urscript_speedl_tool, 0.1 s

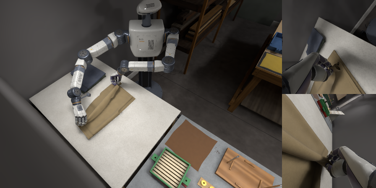R -445 1008 512, -20 88 -43, 66 -21 -72, 1, tips 18 46 120, 25 63 126, 4 61 125, -12 56 122, -28 57 109. L -217 989 866, -10 92 -37, 72 -19 -66, 0, tips 19 -47 122, 22 -61 127, 4 -52 124, -13 -49 122, -28 -51 109. Base. Camera 1061, -1 80 61, 100 2 0

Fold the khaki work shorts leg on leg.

speedl(in_tool([-0.009, 0.045, -0.015, 0.02, 0.00, 0.04]), a=5) # right
rq_move(254) # right
set_thumb([0.000, 0.000, 0.000]) # right
set_index([0.000, 0.000, 0.000]) # right
set_middle([0.000, 0.000, 0.000]) # right
set_ring([0.000, 0.000, 0.000]) # right
set_little([0.000, 0.000, 0.000]) # right
speedl(in_tool([-0.019, 0.097, -0.044, 0.00, 0.00, 0.00]), a=5) # left
rq_move(255) # left
set_thumb([0.000, 0.000, 0.000]) # left
set_index([0.000, 0.000, 0.000]) # left
set_middle([0.000, 0.000, 0.000]) # left
set_ring([0.000, 0.000, 0.000]) # left
set_little([0.000, 0.000, 0.000]) # left
set_base([0.000, 0.000, 0.00])
